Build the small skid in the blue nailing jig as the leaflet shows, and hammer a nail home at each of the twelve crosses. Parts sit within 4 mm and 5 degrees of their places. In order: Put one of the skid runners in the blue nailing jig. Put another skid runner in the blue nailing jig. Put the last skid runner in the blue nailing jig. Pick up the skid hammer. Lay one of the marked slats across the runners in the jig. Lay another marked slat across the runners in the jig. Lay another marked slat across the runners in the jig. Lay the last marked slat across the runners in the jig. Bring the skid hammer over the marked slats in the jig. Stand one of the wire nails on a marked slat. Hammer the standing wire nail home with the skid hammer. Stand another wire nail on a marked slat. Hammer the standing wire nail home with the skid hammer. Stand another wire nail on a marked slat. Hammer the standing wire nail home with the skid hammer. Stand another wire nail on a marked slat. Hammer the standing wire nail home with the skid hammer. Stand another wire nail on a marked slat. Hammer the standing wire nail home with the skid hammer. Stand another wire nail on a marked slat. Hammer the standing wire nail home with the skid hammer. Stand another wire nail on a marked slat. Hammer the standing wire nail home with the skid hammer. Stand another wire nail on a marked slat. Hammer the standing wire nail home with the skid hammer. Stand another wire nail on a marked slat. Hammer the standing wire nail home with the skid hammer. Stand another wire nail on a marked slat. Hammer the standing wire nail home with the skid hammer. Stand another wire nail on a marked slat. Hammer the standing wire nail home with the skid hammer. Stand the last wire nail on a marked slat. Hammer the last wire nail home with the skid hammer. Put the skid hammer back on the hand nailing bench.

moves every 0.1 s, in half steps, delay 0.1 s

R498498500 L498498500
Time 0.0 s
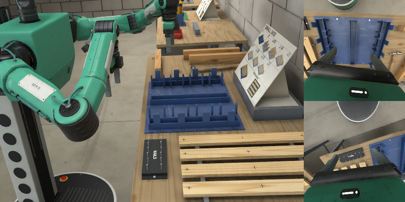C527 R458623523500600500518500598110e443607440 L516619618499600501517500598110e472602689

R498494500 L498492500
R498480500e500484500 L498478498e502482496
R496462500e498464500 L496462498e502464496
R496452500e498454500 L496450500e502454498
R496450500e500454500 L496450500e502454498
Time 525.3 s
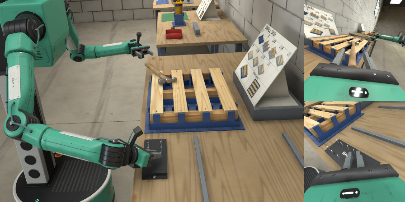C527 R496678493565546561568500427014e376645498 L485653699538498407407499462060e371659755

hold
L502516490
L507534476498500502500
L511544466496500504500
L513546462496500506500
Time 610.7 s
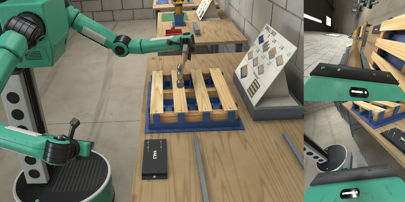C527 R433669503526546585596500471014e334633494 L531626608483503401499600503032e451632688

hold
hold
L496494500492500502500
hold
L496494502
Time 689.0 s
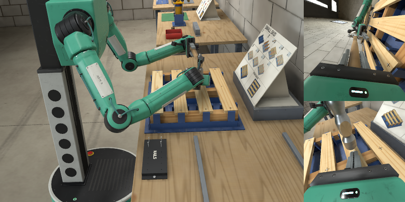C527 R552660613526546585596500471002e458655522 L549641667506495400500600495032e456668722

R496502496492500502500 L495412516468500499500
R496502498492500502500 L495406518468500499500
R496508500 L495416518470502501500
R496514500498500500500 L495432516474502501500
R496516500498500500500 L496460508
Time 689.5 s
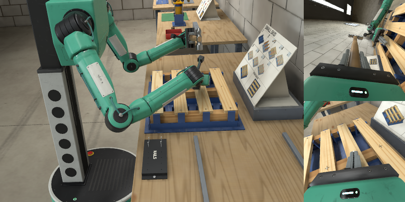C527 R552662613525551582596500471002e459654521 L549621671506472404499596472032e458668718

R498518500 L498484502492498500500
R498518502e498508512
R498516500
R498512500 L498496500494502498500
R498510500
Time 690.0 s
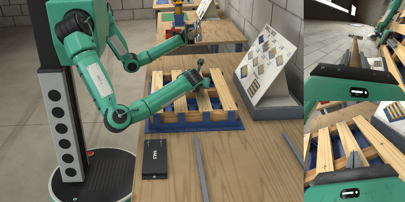C527 R552665613525550583596500471002e458656523 L549617672506468406499595467032e459668717

R498506500
R498500500
L498494500
hold
hold
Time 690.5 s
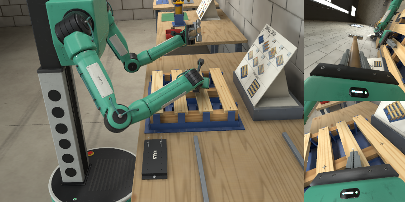C527 R552665613525551582596500471002e458656523 L549617672505467406499595467032e459668717

hold
L498496498
L500522490504500500500
L501650462544498500500
L500738452572498501500
L496550494512500502500
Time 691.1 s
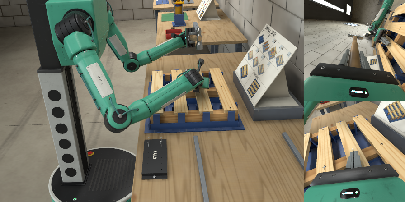C527 R552665613525551582596500471002e458655523 L549630669506482402500598482032e457668720

L495304542434500498500e530498455
L495298542434502496500e534498453
L495420518466502497500e517502469
L498488504488500500500e504502486
Le504500490
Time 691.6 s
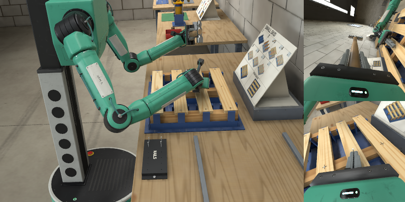C527 R552665613525551582596500471002e458656523 L549618672505468405499595468032e459668717

Le504500490
Le506502490
Le504502490
L490496498e500504490
L486520492502500498500e490506498
L493648466544498500500e477502529
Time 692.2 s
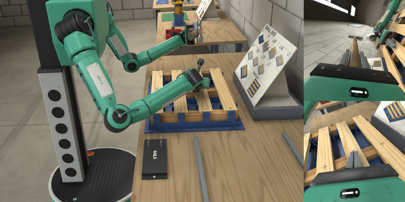C527 R552665613525551582596500471002e458655523 L548618672506468405499595468032e459668717

L502736452572498503500e473498543
R498500500 L498552492514500502500e496500506
L491302542434502496500e528502453
R498500498 L489298540434502494500e530500451
L493418518466500497500e513502468
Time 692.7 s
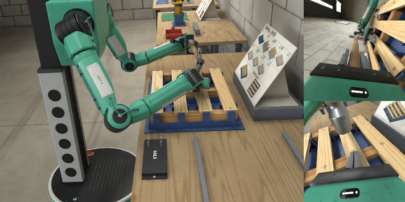C527 R552665613525551582596500471002e458655523 L548627670506480402499598480032e456668720

Le503504484
Le504502490
Le504500490
Le504500490
Le504500490
L498496498494500498500e504502490
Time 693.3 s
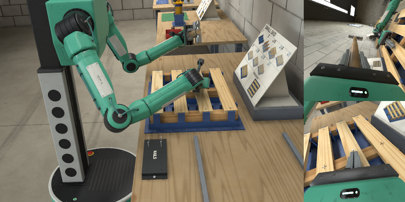C527 R552665613525551582596500471002e458655523 L547618672506469405500595469032e458668717

L500522492502500498500e500502496
L503650464544498500500e483500525
L504738450572498501500e475498541
L498552492512500502500e496502506
L491300542432500496500e528502453
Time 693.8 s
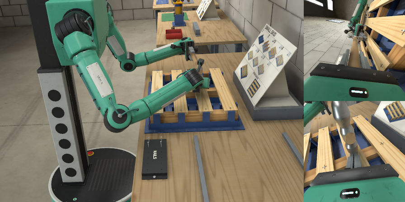C527 R552665613525551582596500471002e458655523 L548648665506500400500600500032e454668723

L489298540436500494500e530500455
L491420518e515500469
L498488504e506502486
Le506500490
Le506500490
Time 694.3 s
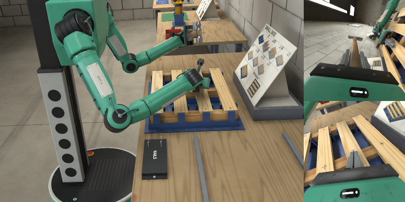C527 R552665613525551582596500471002e458655523 L547618672506469405501595469032e457669717

Le506500490
Le504500490
L490492498e500502490
L486516492502500500500e492504498
L495644464542500503500e477502527
L502736450570500504500e475498543
L498554492514500502500e496500506
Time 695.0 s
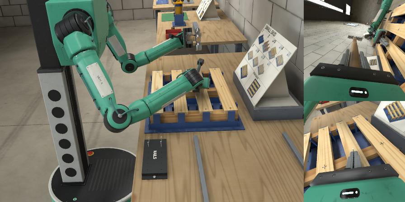C527 R552665613525551582596500471002e458655523 L546630668506482402501598482032e455669720

L491302542434500494500e526504453
L491298542436500494500e532500453
L493420518472502499500e515502467
L498488504
hold
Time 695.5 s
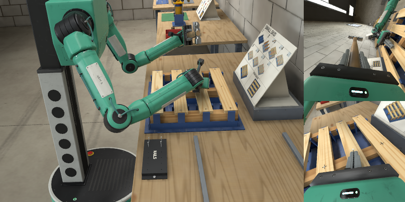C527 R552665613525551582596500471002e458655523 L545618671506470405501596471032e457669717

L498520494500500500500
L503648464540498501500
L506738450570498504500
L498552492512500502500
L491308540438500496500
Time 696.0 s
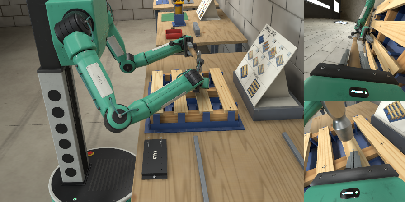C527 R552665613525551582596500471002e458655523 L546646665506500400500600500032e453669722

L489302540442500494500
L491418516470502497500
hold
hold
L498496500492500498500
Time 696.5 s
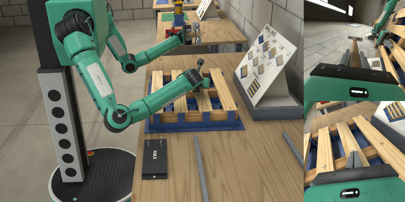C527 R552665613525551582596500471002e458655523 L545618671505471404501596471032e456669717

hold
L496494498492500500500
L492490492492500500500
L499572476518500499500
L517722457566498504500
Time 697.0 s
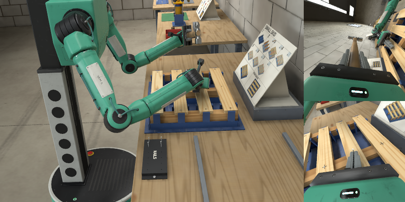C527 R552665613525551582596500471002e458655523 L544618670505469405501595469032e456670716

L511666478550498504500
L489404522466500497500
L477278539430500494500e522504449
L481358527448502494500e514504455
L494466508e505504474
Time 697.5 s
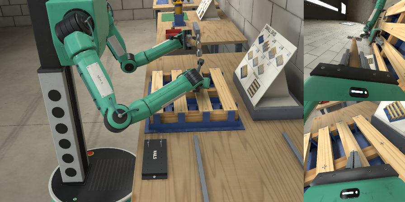C527 R552665613525551582596500471002e458655523 L544622670506476403502597476032e455669718

L500494502490500500500e504502486
Le502502490
Le504502490
Le504502490
L498496500e504500490
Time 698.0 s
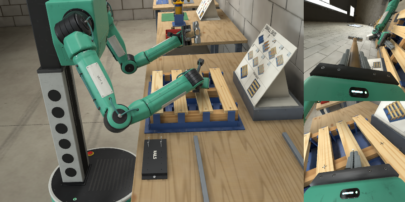C527 R552665613525551582596500471002e458655523 L544618671505469405502595469032e455670716

L507578484520500501500e494498512
L520726455568498504500e487494542
L511668470550498504500e491498528
L487404518464500499500e505506472
L475280539430500494500e520506449
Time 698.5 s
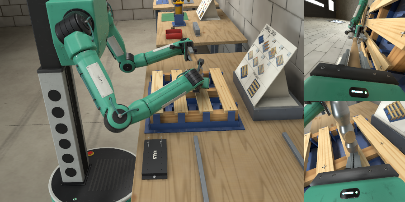C527 R552665613525551582596500471002e458655522 L546644665506496400499600496032e453669722

L481356529448502494500e516504455
Le505504474
L500496502e504502486
L498496500e502502490
Le502502490
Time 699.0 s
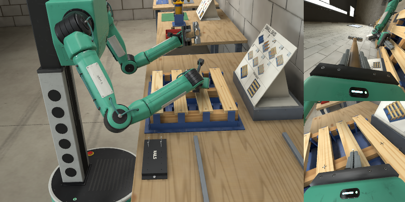C527 R552665613525551582596500471002e458655523 L544618670505469405502595469032e455670716

Le502500490
L507578484520498501500e494498512
L523726457568498504500e487494542
L513672472550500504500e491496530
L487404518466500497500e505506474
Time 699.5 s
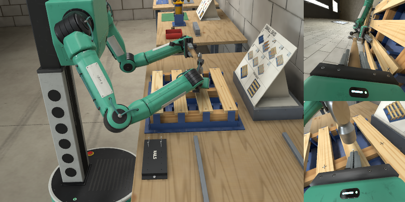C527 R552665613525551582596500471002e458655523 L546647665505500400500600500032e454669721

L473280537430500494500e516508447
L479356527448500494500e514506455
L494466508e503504474
L500496502492500500500e504500486
Le504500490
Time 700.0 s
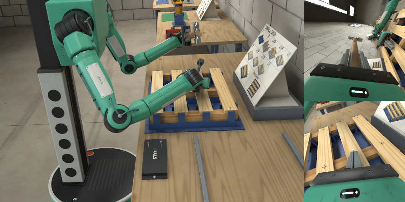C527 R552665613525551582596500471002e458656523 L544618670506469405502595469032e455670716

Le504500492
Le504500492
Le504500492
Le504500490
L494496498e502502490
L503578482520500501500e494500512
L523724457568500506500e489494542
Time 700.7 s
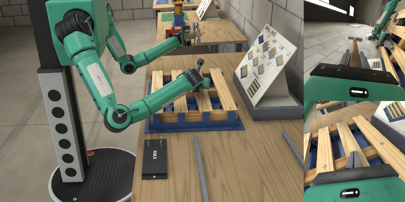C527 R552665613525551582596500471002e458655523 L543620670505471405502596471032e454670716

L515668473550500504500e493494530
L487406518466498497500e503506474
L473280537428500495500e514508447
L479358529448502494500e514506455
L494468508e505504474
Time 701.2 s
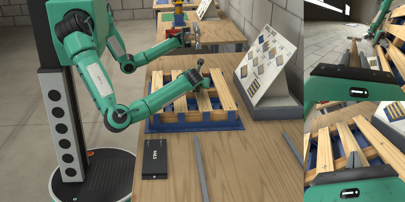C527 R552665613525551582596500471002e458655523 L543619670505472404502596472032e454670718

Le504502486
Le504500490
Le502502490
Le502502490
Le502500490
R498500500500500500515 Le504500492
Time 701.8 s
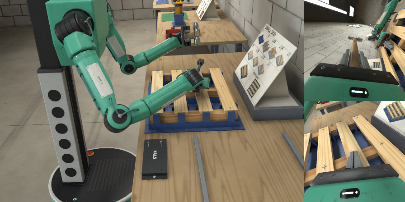C527 R552665613525551582596500471002e458656523 L543619670505469405502595469032e454670716

R498500500500500500512 L498496496498500500500e506500494
L500494492500500500500e508498498
L500494492502500500500e510496500
R496498496 L500494492502500500500e510496500
R491488476 L500494492502500500500e510496500
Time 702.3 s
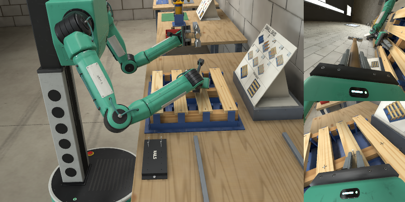C527 R552665613525551582596500471014e458656523 L543619669505474403502597475032e455670717

R482476453 L500494492502500500500e510496498
R467470427 L498494492502500500500e510496500
R455474412 L498494492502500498500e510496500
R445484408 L500496492502498498500e510496498
R441494410502498500500 L502520490510500500500e506496506
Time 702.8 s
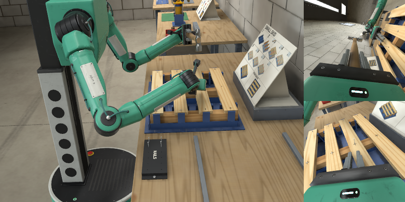C527 R544660596525551582596500470014e450652511 L544619666505483402502598483032e457668720

R439498412 L507650484548500504500e489494536
R439498412504500500500 L512740486572500507500e480492549
R439498412 L502556500512498502500e496500506
R437498410 L490344510450500498500e519504459
R437500408502498500500e423462463 L498468502498500500500e514494502
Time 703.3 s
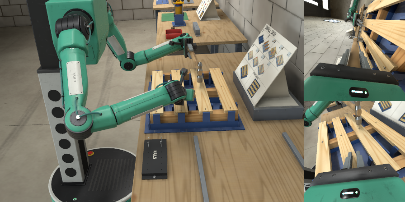C527 R528660571526550583596500470014e428643495 L546638664506501400500600501035e454668725

R437498410e425464471 L506664494554500502500e493490538
R441500414502500500500 L502558502516500503500e498500510
R445498420 L492324514446500496500e525504457
R464500447502498500500 L488320510448500496500e527500459
R485498480 L490420506e513498480
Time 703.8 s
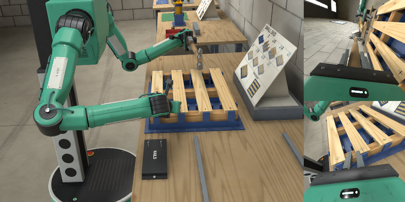C527 R513660548526548584596500471014e407632487 L546625665506490401501599490032e457668723

R498500500500500500500 L498494504494500502500e504500492
Le504500494
Le502502492
Le502502492
R492498494 Le502502492
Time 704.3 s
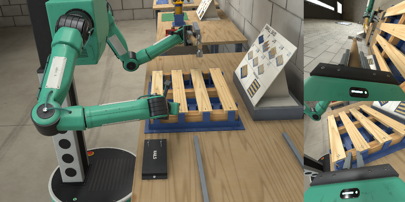C527 R512660547525548584596500471014e406631487 L545622665506488401500599488032e458667721

R473500463 L496492506492500500500e502500492
R449504430502500500500 L496514506500500502500e498500500
R439510414 L502646496542498505500e483498533
R437518414 L508742492572498505500e478494549
R439526418502498500500 L500558502514500502500e496500508
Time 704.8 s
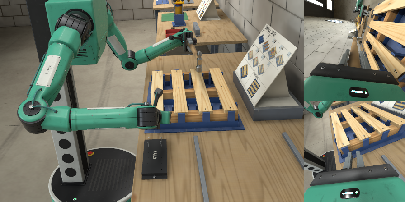C527 R502662531526547584596500471014e396628486 L546643664506510401498599510031e456667725

R441536420 L492352510452500498500e519504461
R445546422502500498500 L498474500500500500500e512494504
R450550432 L504660496554500504500e493490538
R467554459 L498554504514500504500e496500510
R483548485500498502500 L492350510454500498500e519502465
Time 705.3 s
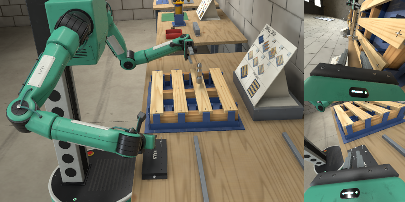C527 R488673511527545585596499471014e386628490 L546651664506515401497599515043e455667727

R494532494 L498474502500500500500e510496502
L504662498556500502500e493490538
L498554506514500504500e496498510
L490324510444500498500e523504459
L490318506450500496500e527502461
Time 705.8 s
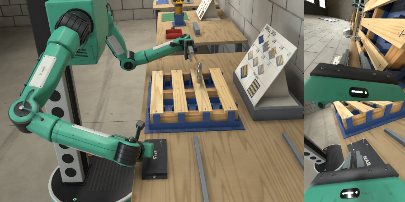C527 R487679510526545585596500471014e386630490 L546642665506504400498600504035e454667725

L492414504478500497500e517498481
Le504500494
Le504500494
Le502500492
L496496500
